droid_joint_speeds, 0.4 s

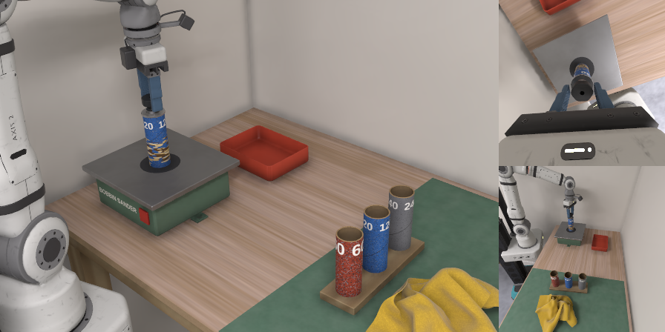R joints 0 -2 112 0 70 35, 443 -1 232, -1 0 -100, -58 -81 0, 46. Torso joints 378. Camera -553 -755 773, 76 42 -50, 45 -89 -6

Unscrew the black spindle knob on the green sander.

[0.00, 0.00, 0.00, 0.01, 0.01, 1.97, 0.58, 0.000]
